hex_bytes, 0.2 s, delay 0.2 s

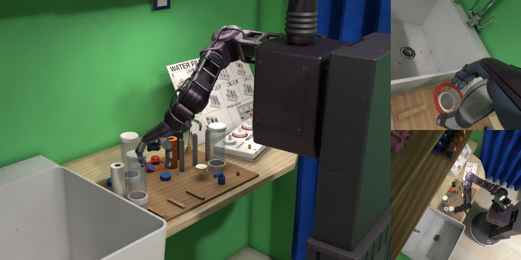R -104 577 1251, -1 100 1, -99 -1 13, 51, tips 13 7 105, 20 71 106, 5 70 106, -8 33 54, -18 33 49. Base. Camera 733, 0 36 93, 100 0 0

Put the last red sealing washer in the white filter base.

59E82D7938008008006738008008007FF7EB8008007EF801800800800800800800800800800
